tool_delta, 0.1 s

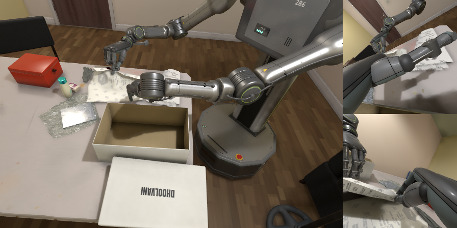R -242 575 786, -18 77 -62, -52 -61 -60, 0, tips 18 47 149, 20 62 150, 8 54 74, -12 51 66, -26 50 60. L -75 590 589, -7 99 8, 39 10 -92, 82, tips 146 -24 50, 25 -124 148, 5 -125 149, -15 -125 145, -32 -83 130. Camera 1367, 5 74 67, 100 -7 0

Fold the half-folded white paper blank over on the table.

R500500500t500515495i502486496m500499501r500500501l500500500 L492481523499499498501l502500499
